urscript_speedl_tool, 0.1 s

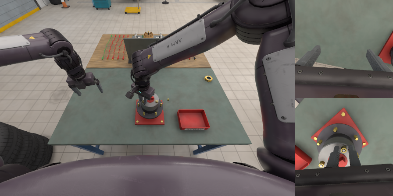R -22 502 330, 0 100 0, -84 0 54, 21. L -320 469 365, 0 100 0, 98 0 18, 110. Base. Head 0 55. Camera 685, 0 82 57, 100 0 0

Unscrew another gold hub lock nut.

speedl(in_tool([0.000, 0.003, -0.004, 0.00, 0.00, 1.04]), a=5) # right
rq_move(192) # right
speedl(in_tool([0.000, 0.000, 0.000, 0.00, 0.00, 0.00]), a=5) # left
rq_move(0) # left
set_base([0.000, 0.000, 0.00])
set_head([0.00, 0.00])
